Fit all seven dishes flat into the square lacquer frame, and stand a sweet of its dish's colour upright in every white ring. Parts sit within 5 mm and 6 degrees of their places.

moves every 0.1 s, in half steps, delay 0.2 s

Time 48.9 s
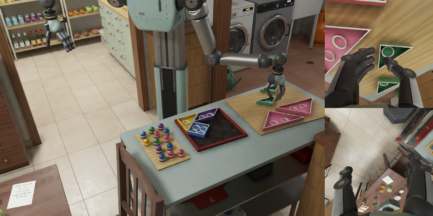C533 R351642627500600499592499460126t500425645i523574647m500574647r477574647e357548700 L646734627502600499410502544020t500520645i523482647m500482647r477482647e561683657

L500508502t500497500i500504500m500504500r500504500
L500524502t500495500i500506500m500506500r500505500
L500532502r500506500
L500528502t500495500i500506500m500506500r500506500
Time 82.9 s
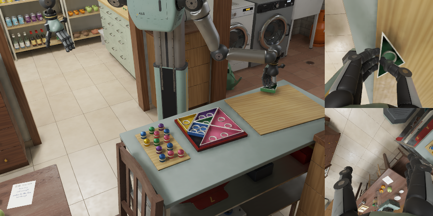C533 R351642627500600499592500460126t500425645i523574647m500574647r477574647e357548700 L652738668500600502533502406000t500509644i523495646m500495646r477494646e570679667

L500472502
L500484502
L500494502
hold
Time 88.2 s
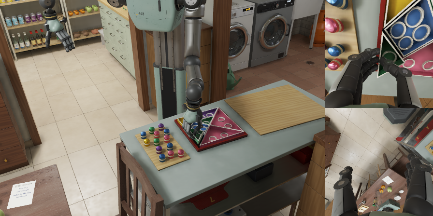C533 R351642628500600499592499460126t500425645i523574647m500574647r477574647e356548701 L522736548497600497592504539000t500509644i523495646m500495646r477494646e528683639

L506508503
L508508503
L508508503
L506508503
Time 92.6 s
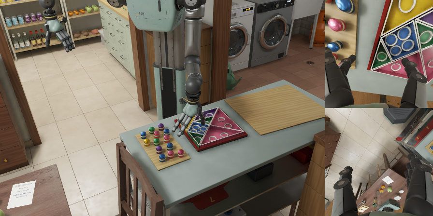C533 R351642628500600499592499460126t500425645i523574647m500574647r477574647e356548701 L522730556500600499580501560108t500564645i523397629m500438647r477397629e529685646

L502502540498462502500t500494500m500511500
L500502522500480500500t500493500m500511500
Lt500492500m500511500
Lt500491500m500512500
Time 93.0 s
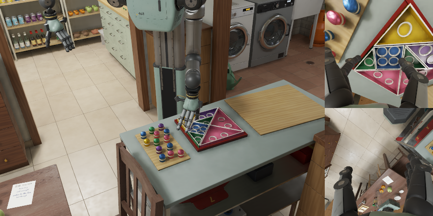C533 R351642628500600499592499460126t500425645i523574647m500574647r477574647e356548700 L522730567498600496551505586088t500557645i523397629m500451647r477397629e532687658

Lt500491500m500512500
Lt500491500m500511500 B501499499
Lt500491500m500505500 B504493495
Lt500491500m500504500 B511481489
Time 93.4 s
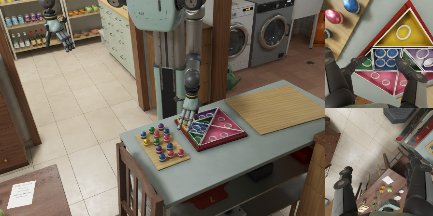C533 R351642627500600499592499460126t500425645i523574647m500574647r477574647e356548700 L522730568499600496549504587066t500548645i523397629m500465647r477397629e532687659

Lt500491500 B519468482
Lt500490500 B525459477
Lt500497499m500505499 B526456475
Lt500489497i500502502m500518495r500502502 B524458476
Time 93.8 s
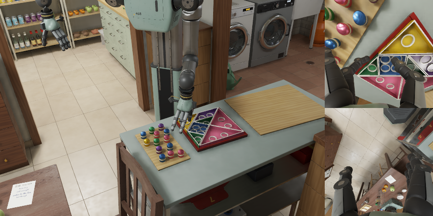C533 R342641631499600499591500458126t500425645i523574647m500574647r477574647e348548703 L511731566498600496552505585050t500539645i523397629m500471647r477397629e522687656

Lt500498499i500500499m500499500r500500499 B520466480
L513498507500498502500t500497500 B512480488
L518500502i500499499
Li500496496r500498498
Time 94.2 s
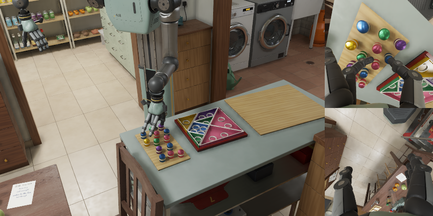C533 R312643639501600499587499451126t500425645i523574647m500574647r477574647e327548711 L477730562499600496558504581032t500530644i523398630m500481644r477399630e498687652

Li500496496r500498498
hold
Li500498498
Lr500498498
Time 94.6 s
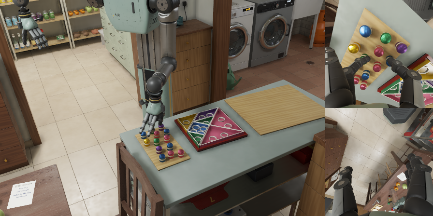C533 R314641640500600499587500451126t500425645i523574647m500574647r477574647e326547712 L477731562498600496558504581041t500530645i523400631m500472646r477401633e495687651

Lr500495496
hold
hold
hold
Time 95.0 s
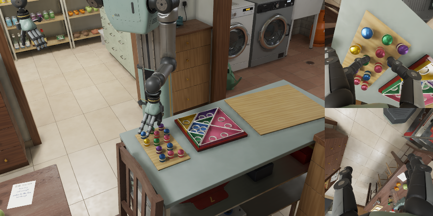C533 R311642640501600499587499451126t500425645i523574647m500574647r477574647e326548712 L475730562498600496558504581041t500530645i523400632m500472646r477403634e495687651

L506512499r500498498
L506526499
L504534500
L504534502r500498498
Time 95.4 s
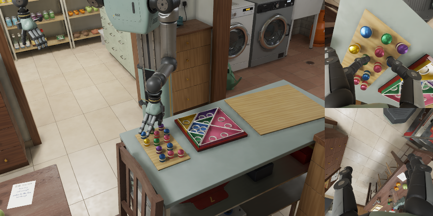C533 R312642640500600499587499451126t500425645i523574647m500574647r477574647e326548712 L476731562498600496558504581041t500530645i523400632m500472646r477399630e495687651

L504526502r500497497
L502518502
L502508500
hold
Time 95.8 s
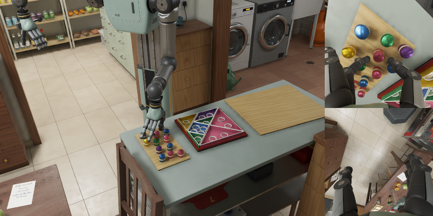C533 R312642640500600499587499451126t500425645i523574647m500574647r477574647e326548712 L477739562498600497558504581041t500530645i523400632m500471646r477400631e495687652

L500500502
L500500502
R502498502
hold
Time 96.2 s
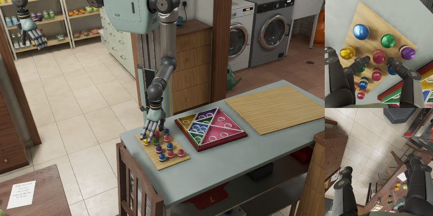C533 R312642640500600499587499451126t500425645i523574647m500574647r477574647e326548712 L477740561498600496558504581041t500530645i523400632m500471646r477399631e495687652

hold
L504498500
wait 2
L502500502
hold
L500498502t500497500m500503500r500498498
L496498502t500496500m500505500
L496498502t500496500
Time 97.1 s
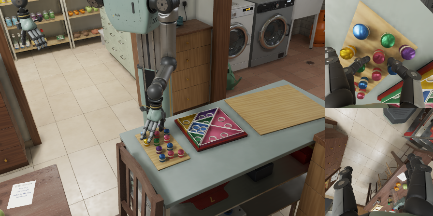C533 R312642640500600499587499451126t500425645i523574647m500574647r477574647e326548712 L477740561498600496558504581041t500530645i523400632m500471646r477399631e495687652

L500500502t500496500m500504500
L502502502t500496500m500504500
Lt500496500m500504500
Lt500496500m500504500
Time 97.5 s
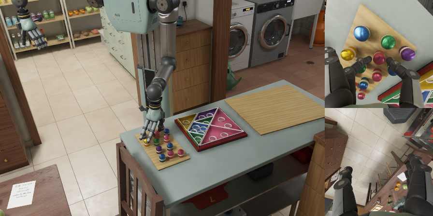C533 R312642640500600499587499451126t500425645i523574647m500574647r477574647e326548712 L476740562498600496558504581033t500526644i523400632m500476646r477400632e495687652

Lt500496500m500504500
Lt500499500m500503499
Lt500497499i500500499m500506498r500501500
Li500502502r500503502
L502488500t500496499i500503503m500507498r500503503
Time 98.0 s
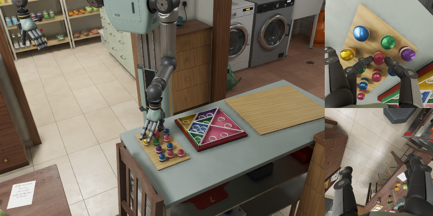C533 R312642640500600499587499451126t500425645i523574647m500574647r477574647e326548712 L476740562498600496558504581026t500523645i523401632m500479647r477400632e495687652

L502470502t500496499i500502502r500501501
L517452506r500500499
L544442515i500502501r500501501
L575448526502500500500
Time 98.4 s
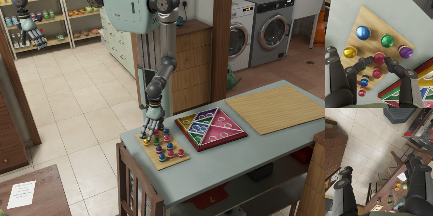C533 R312642640500600499587499451126t500425645i523574647m500574647r477574647e326548712 L476736562498600496558504581025t500523645i523404635m500480646r477405636e495687652

L600470535r500504503
L613490540i500498498r500501501
L619498541
L619500541
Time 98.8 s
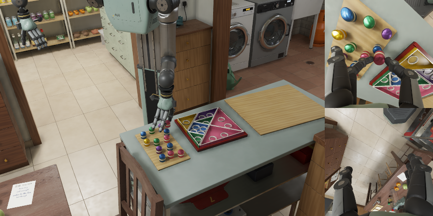C533 R312642640500600499587499451126t500425645i523574647m500574647r477574647e326548712 L494727568498600497558504581025t500523645i523410640m500480646r477408638e495687657

L617502541
L615500540
L617500541
L615500540
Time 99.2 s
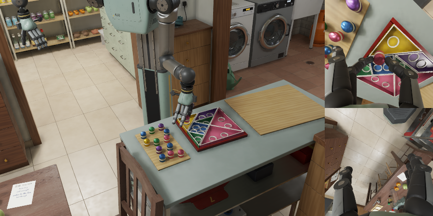C533 R312642640500600499587499451126t500425645i523574647m500574647r477574647e326548712 L520727577498600497558504581025t500523645i523411640m500481646r477407637e492687662

L617500539
L619502541
L617504541
L600506533
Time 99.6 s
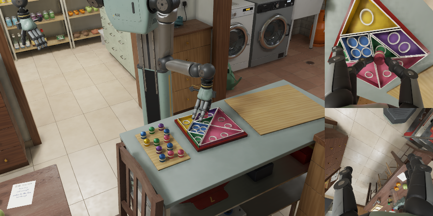C533 R312642640500600499587499451126t500425645i523574647m500574647r477574647e326548712 L545727585498600497558504581025t500523645i523411640m500481646r477407637e492687658

L569514525
L540514514
L517506506
hold
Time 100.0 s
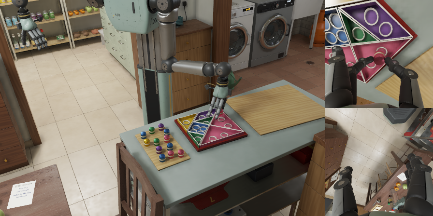C533 R312642640500600499587499451126t500425645i523574647m500574647r477574647e326548712 L563729592497600497558504581025t500523645i523411640m500481646r477407637e497687652

hold
hold
hold
L502514500
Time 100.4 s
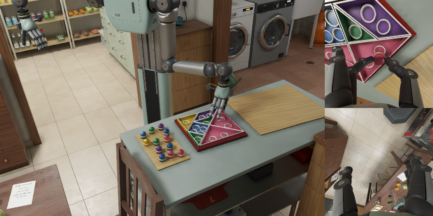C533 R312642640500600499587499451126t500425645i523574647m500574647r477574647e326548712 L564730592498600497558503581025t500523645i523411640m500481646r477407637e498687651

L502528500
L502530502
L502522502
L500510502
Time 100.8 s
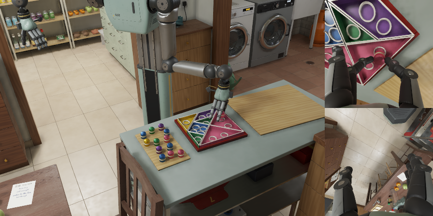C533 R312642640500600499587499451126t500425645i523574647m500574647r477574647e326548712 L565734592498600497558503581025t500523645i523411640m500481646r477407637e498687652

hold
hold
hold
L500504500t500498499i500497498m500503499
L500508500t500499500i500499500m500501500
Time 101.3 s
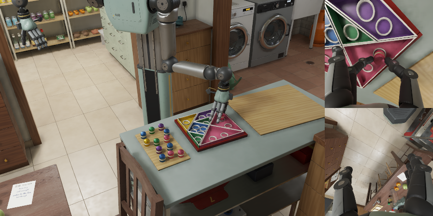C533 R312642640500600499587499451126t500425645i523574647m500574647r477574647e326548712 L565736592498600497558503581025t500523645i523411640m500481646r477407637e497687652

L502512502t500501500m500499500
L502512502t500501500
Lt500502500i500501500m500499500
L500498500i500502501m500499500
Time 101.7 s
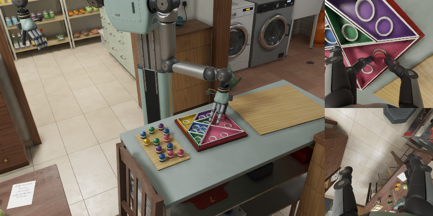C533 R312642640500600499587499451126t500425645i523574647m500574647r477574647e326548712 L565738592498600497558503581027t500524645i523411640m500479647r477407637e497687652

L500482502t500505500m500495500
L498466496t500506500i500494496m500493500r500495496
L479462472t500504500i500489492
L456468447i500488491
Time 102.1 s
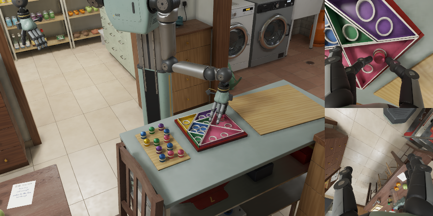C533 R312642640500600499587499451126t500425645i523574647m500574647r477574647e326548712 L565736592498600497558503581033t500527645i523413641m500476647r477407637e497687652

L438480426t500501500i500490492r500496496
L428492417
L426498412r500496497
L426498414r500494495
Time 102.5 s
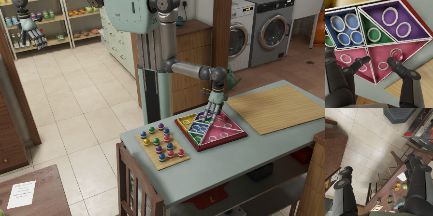C533 R312642640500600499587499451126t500425645i523574647m500574647r477574647e326548711 L553730579499600497558503581040t500530645i523400631m500472647r477403634e499687651

L424498410i500499499
L426498414
L426498410r500498498
L426498412
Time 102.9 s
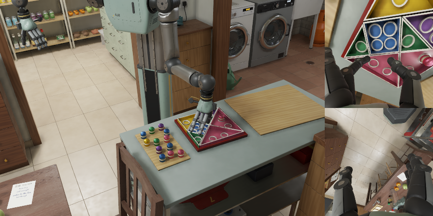C533 R312642640500600499587499451126t500425645i523574647m500574647r477574647e326548712 L537731559499600498558503581041t500530645i523398630m500472647r477399631e501686644

L426498414r500499499
L424498414r500498498
L426500414r500497497
L433502421
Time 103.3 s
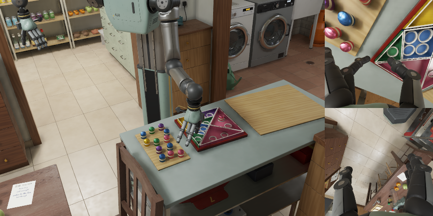C533 R312642640500600499587499451126t500425645i523574647m500574647r477574647e326548712 L520731539499600498558503582041t500530645i523398629m500472647r477399631e502683631

L447510439
L468516465496500500500
L487512487
L498502498
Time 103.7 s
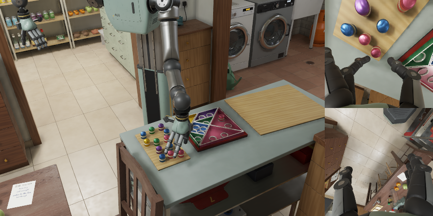C533 R312642640500600499587499451126t500425645i523574647m500574647r477574647e326548712 L507733524499600498558503582041t500530645i523398629m500472647r477399631e500677616

hold
hold
hold
hold
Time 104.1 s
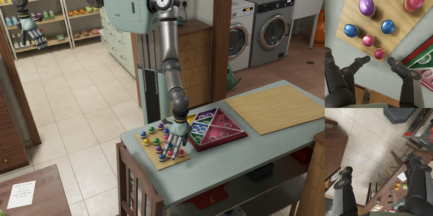C533 R312642640500600499587499451126t500425645i523574647m500574647r477574647e326548712 L506734523499600496558504582041t500530645i523398629m500472647r477400631e499677615

hold
L500498502
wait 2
L500512502t500496500m500503500r500498498
L500526502t500495500m500505500
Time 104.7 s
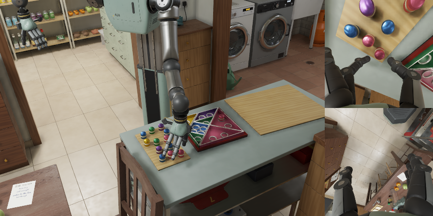C533 R312642640500600499587499451126t500425645i523574647m500574647r477574647e326548712 L506734523498600496558504582041t500530645i523398629m500472647r477400631e499677615

L500528502t500495500
L502520502t500495500m500505500
L502510502t500495500m500505500
Lt500495500m500505500
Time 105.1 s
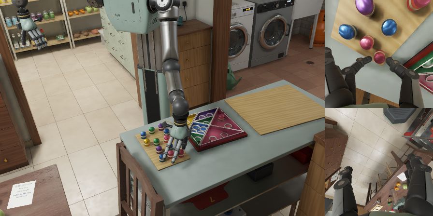C533 R312642640500600499587499451126t500425645i523574647m500574647r477574647e326548712 L506739523498600496558504582032t500526645i523398629m500476647r477400632e499677615

L500498502t500495500m500505500
Lt500498499m500503499
Lt500496498i500505504m500507497r500501500
Li500506505r500503502
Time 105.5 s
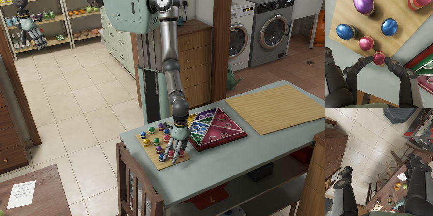C533 R312642640500600499587499451126t500425645i523574647m500574647r477574647e326548712 L506740523498600496558504582026t500522645i523398629m500479647r477400632e499677615

L500496502t500495499i500506505m500508498r500503503
L500482502i500506505r500501501
L504464504i500506505
L524446515i500507505r500501500
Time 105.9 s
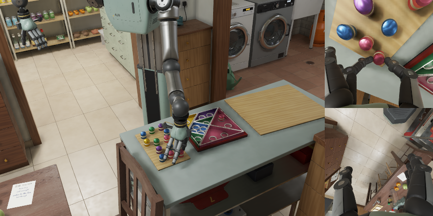C533 R312642640500600499587499451126t500425645i523574647m500574647r477574647e326548712 L506739523498600496558504582024t500522645i523403634m500480646r477406636e499677615

L546440531502500502500i500504502r500501501
L570458549
L587482561i500502501r500503502
L598494566i500503502r500501501
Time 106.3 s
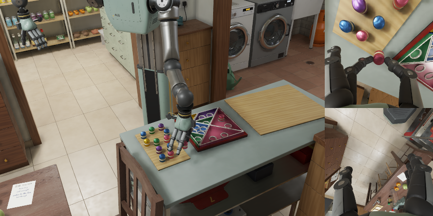C533 R312642640500600499587499451126t500425645i523574647m500574647r477574647e326548712 L512728527498600497558504581024t500522645i523410639m500480647r477406636e500678618

L600498565
L598502566r500501500
L592506564r500500499
L570520549
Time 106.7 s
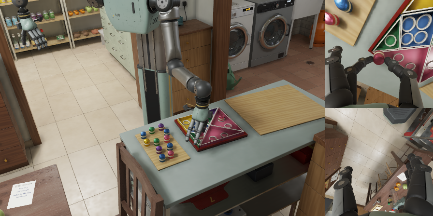C533 R312642640500600499587499451126t500425645i523574647m500574647r477574647e326548712 L534727541497600497558504581024t500522645i523413640m500480647r477407637e504682626

L548532533r500504502
L522536516
L507532505
L500518502
